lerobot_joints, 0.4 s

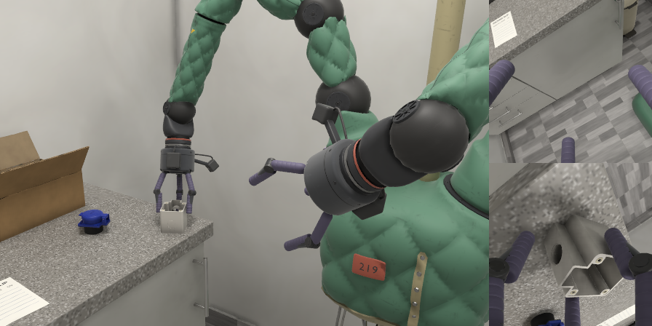R joints 78 1 33 105 -146 -32 71, 195 -527 907, 33 19 -93, -3 98 19, 70. L joints -12 21 26 92 43 55 67, 462 -96 1122, -19 -78 -59, -98 17 8, 102. Torso joints 281. Camera 1025 197 1404, -80 -51 -33, -54 84 1
{"right_j1.pos": 77.9, "right_j2.pos": 1.1, "right_j3.pos": 33.4, "right_j4.pos": 105.3, "right_j5.pos": -146.3, "right_j6.pos": -32.1, "right_j7.pos": 71.2, "right_grip.pos": 68, "left_j1.pos": -12.5, "left_j2.pos": 20.5, "left_j3.pos": 26.2, "left_j4.pos": 91.5, "left_j5.pos": 43.2, "left_j6.pos": 55.2, "left_j7.pos": 67.4, "left_grip.pos": 100, "t1.pos": 280.6}

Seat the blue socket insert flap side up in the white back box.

{"right_j1.pos": 78.3, "right_j2.pos": 0.5, "right_j3.pos": 32.9, "right_j4.pos": 105.6, "right_j5.pos": -146.9, "right_j6.pos": -32.8, "right_j7.pos": 71.6, "right_grip.pos": 84, "left_j1.pos": -12.5, "left_j2.pos": 20.5, "left_j3.pos": 26.2, "left_j4.pos": 91.5, "left_j5.pos": 43.2, "left_j6.pos": 55.2, "left_j7.pos": 67.4, "left_grip.pos": 100, "t1.pos": 280.6}
